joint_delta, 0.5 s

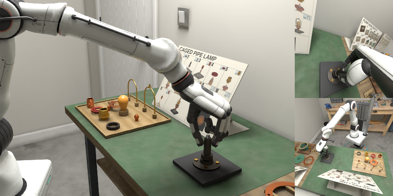R joints 0 12 100 -20 38 7, 701 -3 98, -1 1 -100, 98 -17 -1, 10, tips 21 44 176, 22 87 178, 9 63 99, -14 59 89, -31 58 80. Torso joints 364. Camera 477 -853 554, 5 94 -35, 100 -6 -1

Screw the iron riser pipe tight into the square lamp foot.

R500501499499501500490t484509500i516491499m500500500r500500500l500500500
